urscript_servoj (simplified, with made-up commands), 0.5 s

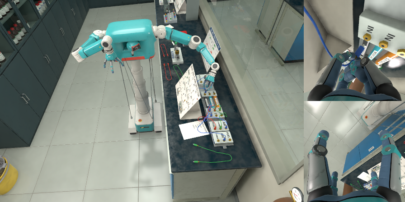R joints 86 40 -46 103 99 -115 -8, 401 -120 1290, 0 0 -100, 0 100 0, 126, tips 0 -73 123, 72 0 123, 0 72 123, -72 0 123. L joints 11 73 -32 50 -37 55 85, 413 639 952, 57 -42 -70, -57 41 -71, 0, tips 0 -17 96, 6 0 122, 0 16 68, -10 0 124. Torso joints 615. Base. Camera 1650 225 2226, -67 -4 -74, 3 100 -8
right: servoj([1.4973, 0.6946, -0.8086, 1.7895, 1.7292, -2.0040, -0.1332])
right: rq_move(0)
right: set_thumb([0.000, -0.073, 0.123])
right: set_index([0.072, 0.000, 0.123])
right: set_middle([0.000, 0.072, 0.123])
right: set_ring([-0.072, 0.000, 0.123])
left: servoj([0.1862, 1.2684, -0.5606, 0.8721, -0.6430, 0.9663, 1.4859])
left: rq_move(255)
left: set_thumb([0.000, -0.017, 0.096])
left: set_index([0.006, 0.000, 0.122])
left: set_middle([0.000, 0.016, 0.068])
left: set_ring([-0.010, 0.000, 0.124])
set_torso([0.615])
set_base([0.000, 0.000, 0.0000])

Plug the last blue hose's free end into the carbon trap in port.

left: servoj([0.1912, 1.2213, -0.5347, 0.7863, -0.6067, 1.0348, 1.4270])
left: set_thumb([0.000, -0.023, 0.085])
left: set_index([-0.006, 0.000, 0.116])
left: set_middle([0.000, 0.018, 0.079])
left: set_ring([0.000, 0.000, 0.119])
set_base([0.000, 0.000, -0.0001])
